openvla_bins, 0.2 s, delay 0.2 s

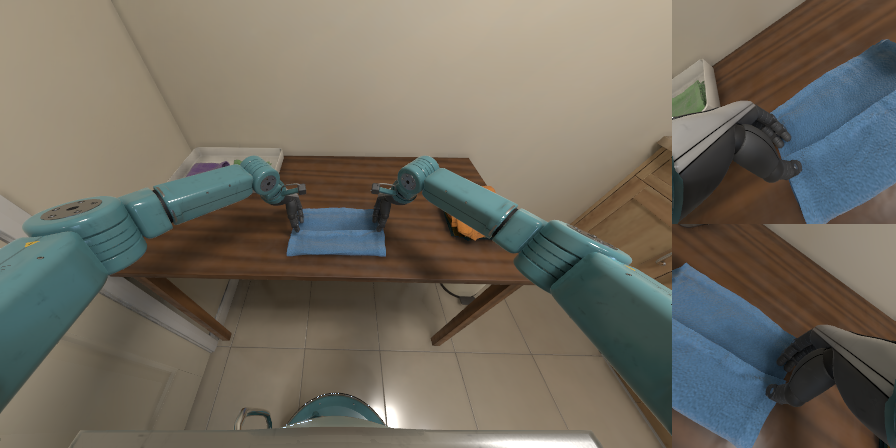R 129 -2 685, -21 84 50, 1 -51 86, 33, tips 15 23 124, 21 71 126, 4 71 125. L -115 -1 684, 21 84 50, 0 51 -86, 33, tips 15 -23 124, 21 -71 125, 4 -71 125. Base. Head 0 49. Camera 1353, 0 -66 -75

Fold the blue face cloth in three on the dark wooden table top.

128 121 119 138 128 128 88 128 128 128 128 128 128 128 128 128 128 121 119 139 129 127 88 128 128 128 128 128 128 128 128 128 128 128 128 128 128
